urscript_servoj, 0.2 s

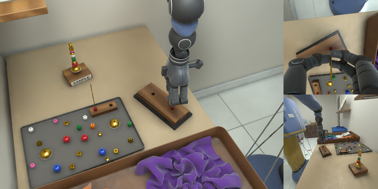R joints 107 35 -120 127 -66 -1 83, 592 -155 95, 1 -1 -100, -8 100 -1, 0, tips 0 -10 158, 15 8 160, -15 7 159. Torso joints 705. Base. Camera 787 453 820, -9 -66 -75, -99 13 1
servoj([1.8689, 0.6171, -2.1007, 2.2086, -1.1566, -0.0222, 1.4446])
rq_move(255)
set_thumb([0.000, -0.010, 0.158])
set_index([0.015, 0.008, 0.160])
set_middle([-0.015, 0.007, 0.159])
set_torso([0.705])
set_base([0.000, 0.000, 0.0000])

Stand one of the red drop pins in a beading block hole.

rq_move(254)
set_thumb([0.000, -0.014, 0.158])
set_index([0.015, 0.012, 0.160])
set_middle([-0.015, 0.011, 0.159])
